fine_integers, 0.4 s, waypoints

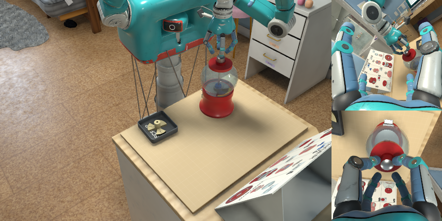R 456 -74 261, 2 0 -100, 54 84 1, 33, tips 0 -24 123, 22 0 122, 0 23 122, -24 0 122. L 375 119 409, 35 -93 -7, -94 -35 0, 126, tips 0 73 123, 73 0 123, 0 -73 123, -73 0 123. Camera 1170 -707 863, -64 37 -68, 53 85 -4
45563,-7373,26065,8746,29960,94,3308,0,-2383,12298,2217,0,12230,0,2265,12250,-2370,0,12246,37502,11853,40941,15314,-10592,14288,12610,0,7273,12311,7281,0,12307,0,-7281,12307,-7280,0,12308

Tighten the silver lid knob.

38990,-10524,28525,8743,29972,80,6932,0,-4123,12284,4100,0,12319,0,4122,12345,-4134,0,12338,37415,11832,40963,15314,-10597,14294,12610,0,7274,12311,7282,0,12307,0,-7281,12307,-7282,0,12307
